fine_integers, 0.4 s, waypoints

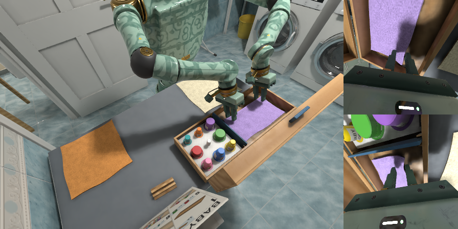R 579 -75 842, 38 1 -92, -92 0 -38, 24. L 582 109 840, 38 1 -93, -93 0 -38, 25. Base. Camera 789 -468 1422, -52 27 -81, 56 83 -8
57941,-7483,84204,-20004,20060,-3929,2448,58189,10852,84042,-20070,20014,-3840,2455,0,0,0

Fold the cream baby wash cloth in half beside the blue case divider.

56233,-7510,88234,-20066,20095,-3954,3455,56555,10730,88044,-20056,20015,-3841,3493,-2,11,0
